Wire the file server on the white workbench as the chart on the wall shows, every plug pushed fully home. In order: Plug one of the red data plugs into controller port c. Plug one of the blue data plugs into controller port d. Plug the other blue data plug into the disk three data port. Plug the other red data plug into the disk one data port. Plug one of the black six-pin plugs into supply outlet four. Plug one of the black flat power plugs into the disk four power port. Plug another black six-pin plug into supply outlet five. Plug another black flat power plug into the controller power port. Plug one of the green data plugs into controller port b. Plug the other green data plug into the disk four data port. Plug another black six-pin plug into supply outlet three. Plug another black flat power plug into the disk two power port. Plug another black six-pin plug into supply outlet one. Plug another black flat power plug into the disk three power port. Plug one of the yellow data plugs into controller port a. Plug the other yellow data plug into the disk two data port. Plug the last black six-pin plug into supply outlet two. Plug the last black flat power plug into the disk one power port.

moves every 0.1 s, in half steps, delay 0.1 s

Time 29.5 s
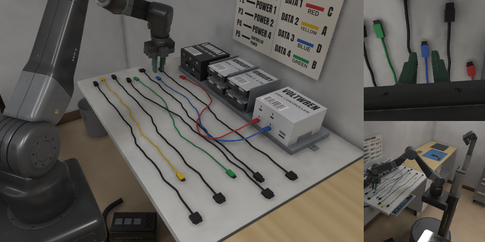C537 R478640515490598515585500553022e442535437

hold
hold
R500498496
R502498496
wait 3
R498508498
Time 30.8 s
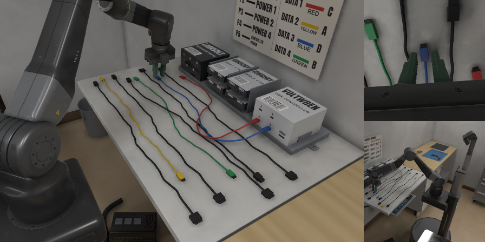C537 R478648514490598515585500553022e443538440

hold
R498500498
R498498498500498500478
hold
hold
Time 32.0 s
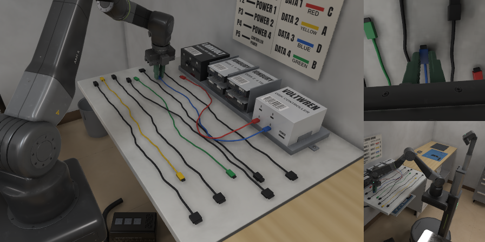C537 R479646514490598514585501553013e443536438

R514440477500530500500
R518440471500534500500
R525444466500536500500
R529450460500538500500
R535458457500538500500
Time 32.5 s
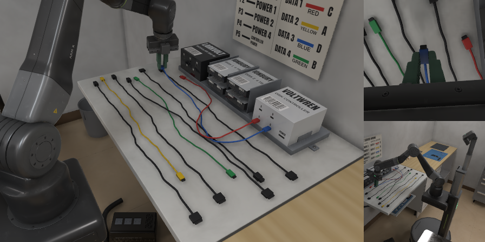C537 R484631507495598517597500525013e443526428

R540464453500536500500
R542472451498536500500
R544478449498536500500
R546484449500538498500
R546488447500538498500
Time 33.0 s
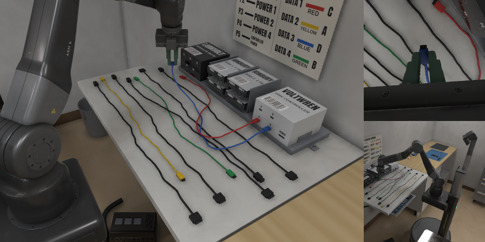C537 R496623494501598517599501489013e445520419

R546490447500536500500
R546494447500536500500
R548494450500536500500
R550496450500536500500
R550504452500538500500
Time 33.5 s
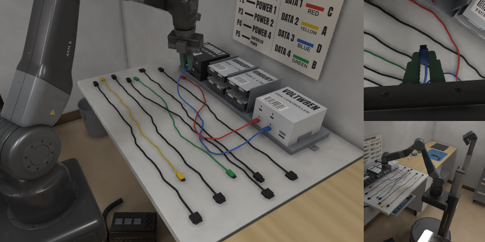C537 R509622480507598516590501456013e449518413

R550510456500538498500
R551520460500536498500
R551530468500536500500
R546542479500538500500
R539550489498536500500
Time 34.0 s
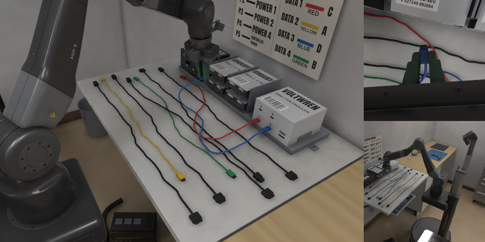C537 R523627470512598512568501427013e457522413

R528548500500530500500
R520542504500522498500
R510528503500512498500
R504516502
R502506500
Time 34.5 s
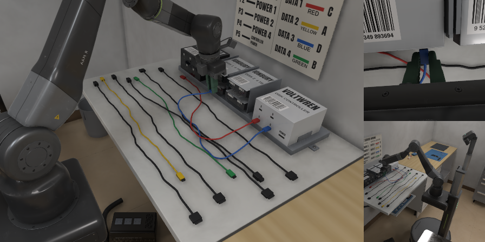C537 R529639471515598509551500414013e462528419

hold
hold
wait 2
R502498500
R504498502
R506498504
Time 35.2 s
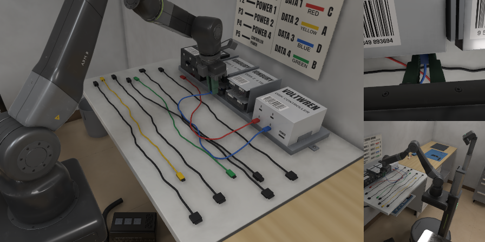C537 R530639472515598509551500414013e462528419

R508498503
R512498505
R514498505
R517498509
R519498510
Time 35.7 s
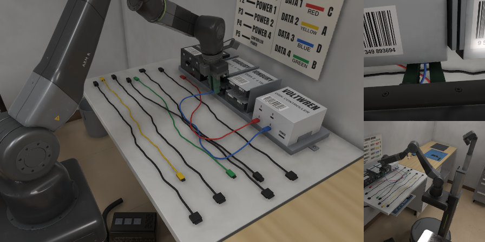C537 R532639473514599508551500414013e464530420

hold
hold
R508498503
R502498500
R498498498
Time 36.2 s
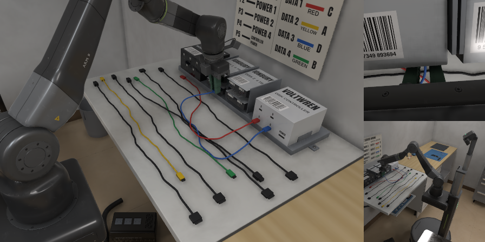C537 R532639473514599508551500414013e464530420

R498498496
R498498496
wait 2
R498498496500500500510
R498498496500500500509
hold
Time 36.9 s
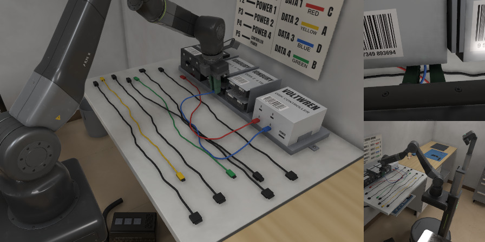C537 R532640473515598509551500414013e463529420

hold
hold
hold
R496492498502500498500
R494480496502500494500
R488456495505500490500
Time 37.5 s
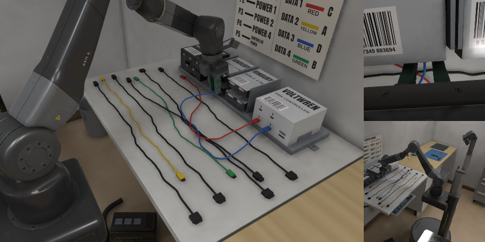C537 R532638472517598510551500414022e462528419

R478434496507500488500
R463422511509500487500
R449430536509500487500
R441454560507500487500
R438484575507500487500
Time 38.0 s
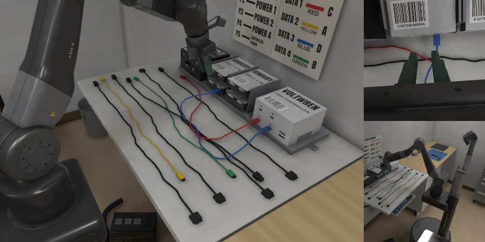C537 R521621479529594517551500414022e449518413

R441506586507500487500
R443520588509500487500
R451530589509500487491
R459542587509500487500
R472550582509500487500
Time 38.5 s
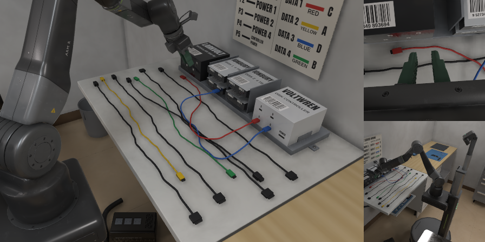C537 R507627504541588523551500414022e442524426

R485556571509498487500
R494552552509498487500
R500536530507500490500
R501518514504500494500
hold
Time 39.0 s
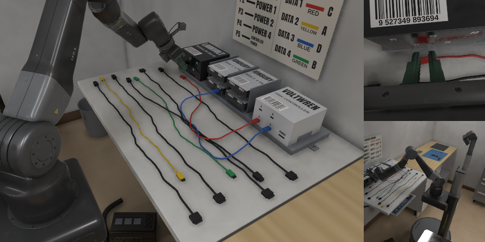C537 R504639517549582528551499414013e442534437

R500498498502500498500
hold
hold
hold
R500508498
R502518498
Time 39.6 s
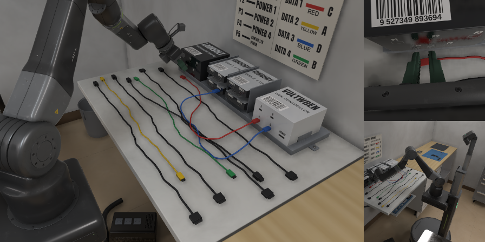C537 R505639518550582529551500414013e442535438

R504526500
R506530500
R504522498
R502512498
hold
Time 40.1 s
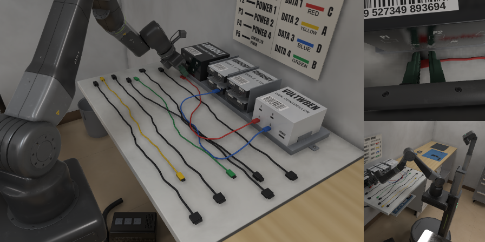C537 R506646518550582529551500414013e444539441

hold
R494500494
R487500491
R475500484
R468502477
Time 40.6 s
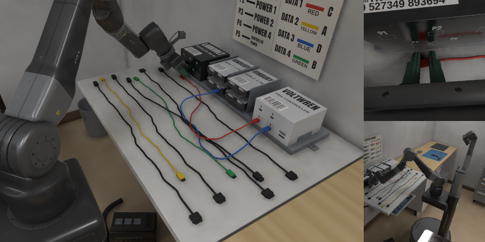C537 R504646517550582529551500414013e443537440

R464500473
R462500473
R462502475
R466498477
R475498482
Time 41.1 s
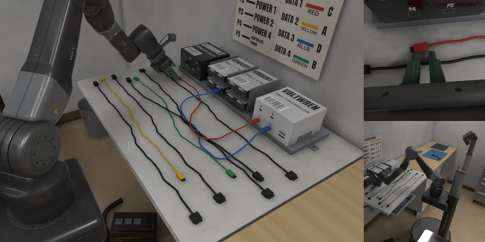C537 R494647511550582529551500414013e438533437

R485498487
R492498493
hold
hold
hold
R504486500500500502510
